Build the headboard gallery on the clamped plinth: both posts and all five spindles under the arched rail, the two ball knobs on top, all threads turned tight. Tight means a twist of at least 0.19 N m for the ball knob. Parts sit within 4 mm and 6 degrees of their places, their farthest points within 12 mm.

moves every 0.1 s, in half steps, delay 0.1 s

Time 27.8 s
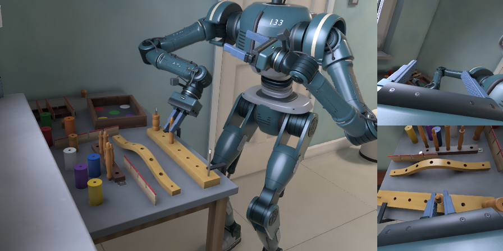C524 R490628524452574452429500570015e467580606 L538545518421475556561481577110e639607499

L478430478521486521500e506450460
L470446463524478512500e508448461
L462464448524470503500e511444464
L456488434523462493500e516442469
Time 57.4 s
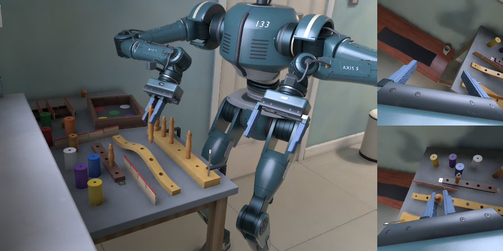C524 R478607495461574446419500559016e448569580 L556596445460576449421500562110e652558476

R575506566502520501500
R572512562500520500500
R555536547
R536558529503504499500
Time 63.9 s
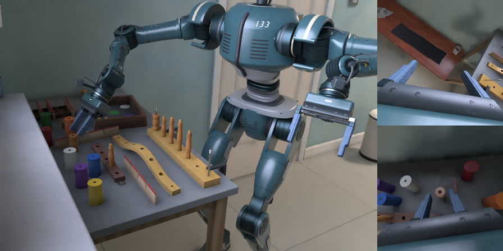C524 R414629516449574456434500575041e442569612 L583596441466576445415500553110e672549496

hold
hold
L504498501
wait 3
R495510496
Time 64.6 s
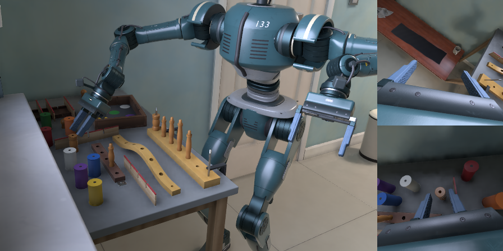C524 R414629516449574456434500575041e442569612 L584596441466576445415500553110e673549497

R490522492
R485534488
R482540485
R484532485
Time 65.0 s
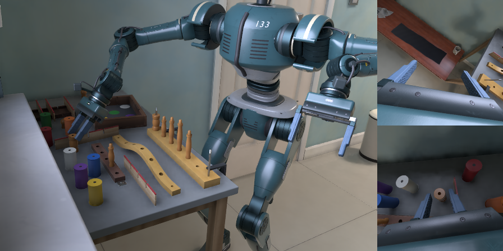C524 R412634515449574456434500575041e442571610 L584596441466576445415500553110e673549497

R489522489
R495510496
hold
R500500500
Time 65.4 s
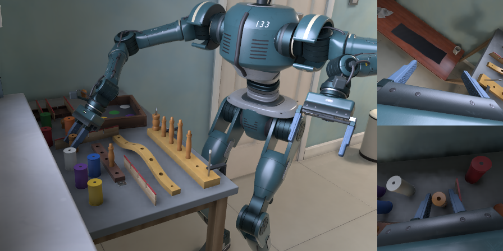C524 R410639512449574456434500575041e443573607 L584596441466576445415500553110e673549497

R500500500500500500460
R500500500500500500460
R500500500500500500460
hold
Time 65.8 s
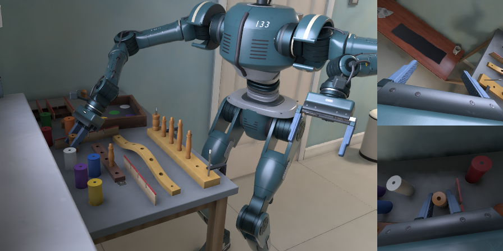C524 R410639512449574456434500575028e443573607 L584596441466576445415500553110e673549497

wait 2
R500498500
R500488500
R500474500
R503456499
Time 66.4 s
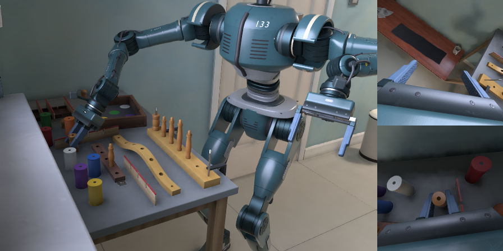C524 R410638513449574456434500575027e443573607 L584596441466576445415500553110e673549497

R510442497e493472506
R524428494e492464503
R540422490
R565438482501494498500
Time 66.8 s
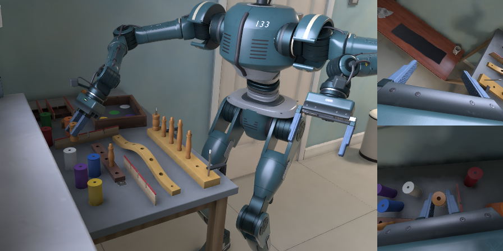C524 R412626512449574456434500575027e441567608 L584596441466576445415500553110e673549497

R587462476501490498500
R598480474500488500500
R601486471500488500500
R601490473500488500500
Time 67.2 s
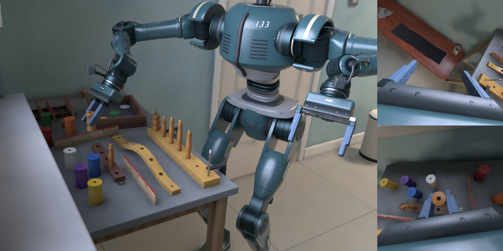C524 R430616507453574453429500571027e441565605 L584596441466577445415500553110e673549497

R601490473500488500500
R603490473500488500500
R603488473500488500500
R601488473500488500500
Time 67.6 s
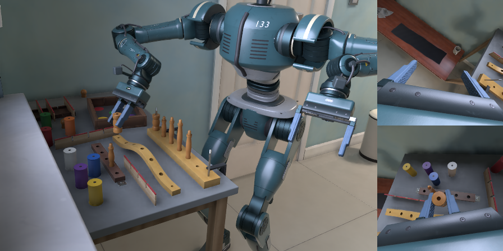C524 R452614501457574449423500564027e443566596 L584596441466576445415500553110e673549497

R601488473500490500500
R603490473500488500500e524500432
R601490473500488500500e529500430
R600490475501488498500e533500431
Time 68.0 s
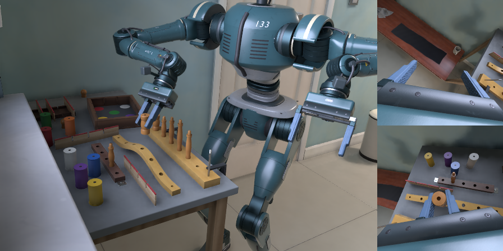C524 R474611495461574445418499557027e447567582 L584596441466576445415500553110e672549497

R602488475501488498500
R603488473500488500500
R603488473500488500500
R601488473500488500500
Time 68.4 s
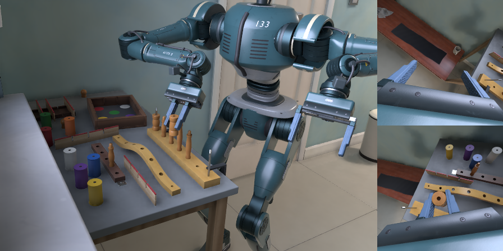C524 R496609489467575442413500550027e455568566 L584596441466576445415500553110e672549497

R600488475498488499500
R592492478498490499500
R581496480500490500500
R550508487
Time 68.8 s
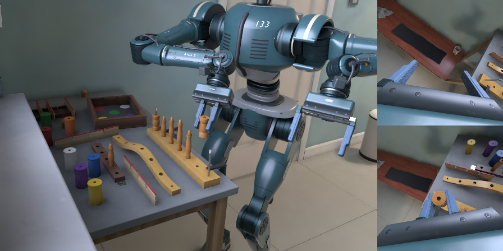C524 R518607484472574439409500542027e468568553 L584596441466576445415500553110e672549497

R519520495
R503516499 L499500502
hold
hold
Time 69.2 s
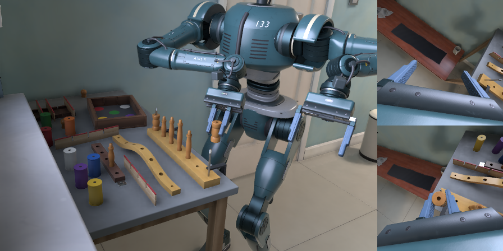C524 R524609482473574439408500540027e473569549 L583596441466576445415500553110e673549497

hold
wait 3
R494500487
R489500472
R485502460
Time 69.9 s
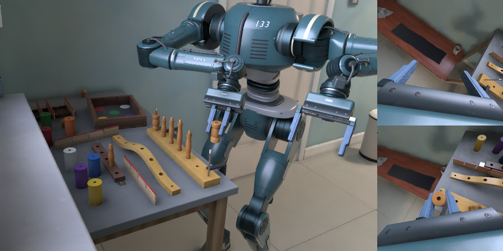C524 R524609481473574439408500540027e473569549 L584596441466576445415500553110e673549497

R482502457
R486508469
R495514485
R500518496
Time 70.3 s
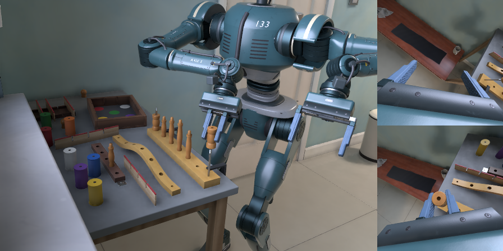C524 R521610473473575439408500540027e474568548 L584596441466576445415500553110e673549497

R500520500
R499522502
R499526502
R500538500
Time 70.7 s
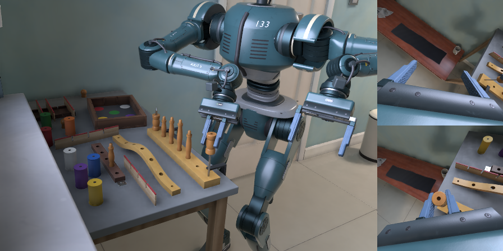C524 R521615472473575439408500540027e474571549 L584596441466576445415500553110e673549497

R500550500
R500556500
R500556500
R500546500
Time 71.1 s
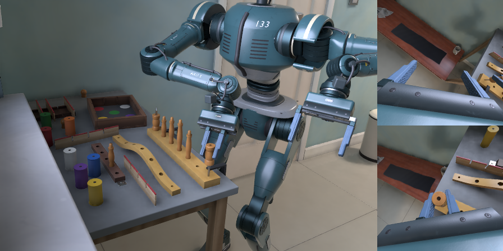C524 R520625472473575439408500540027e475576549 L584596441466576445415500553110e673549497

R500532500
R500522500
R500516500
R500510500
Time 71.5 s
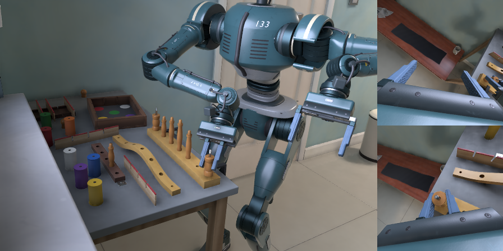C524 R520633472473574439408500540027e477579550 L584596441466576445415500553110e673549497

hold
hold
R500504500500500500513
hold
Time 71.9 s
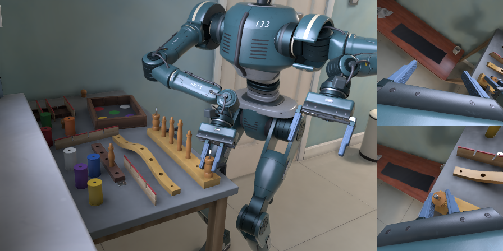C524 R520633472473574439408500540027e477580550 L584596441466576445415500553110e673549497

R500502500
hold
R501492503
R500482504
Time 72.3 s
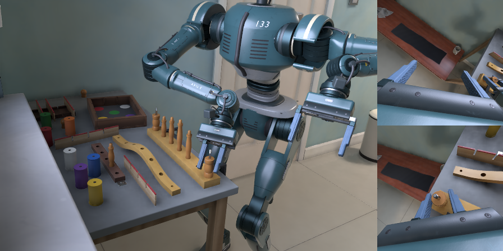C524 R521634472473574439408500540040e477580550 L584596441466576445415500553110e673549497

R502462507
R502438511
R495418513
R485408511
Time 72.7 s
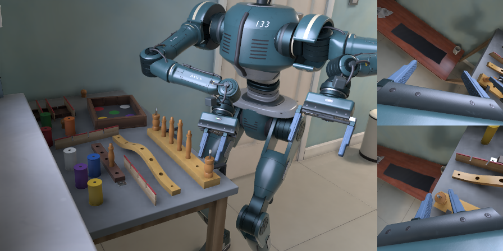C524 R521623474473574439408500540040e475576550 L584596441466576445415500553110e673549497

R468408511
R450414513
R431440516502502501491
R414474522503508499500
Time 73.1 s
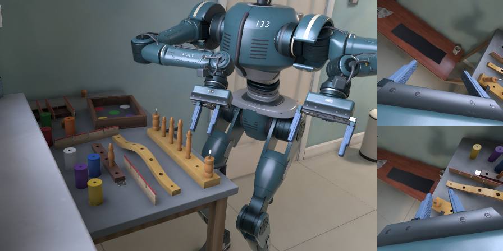C524 R512604477473574439408500540039e467566553 L584596441466576445415500553110e673549497

R404502527503510499500
R399516527501510498500
R399520527501508498500
R401520528502508501500
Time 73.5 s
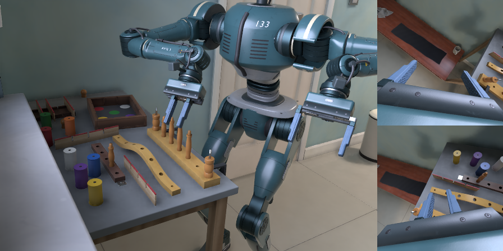C524 R492605483470575442411501546031e456565565 L584596441466576445415500553110e673549497

R402520526502508501500
R402520526502508501500
R399520527501510498500
R401520528501510498500
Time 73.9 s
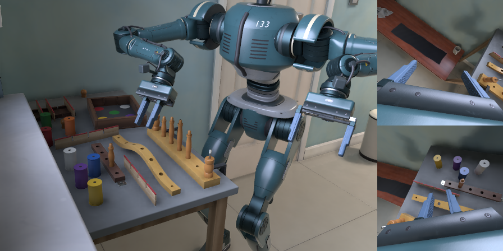C524 R470609489467576444414500551031e447565580 L584596441466576445415500553110e673549497

R414530522
R436546510502504501500
R460550499
R481538493
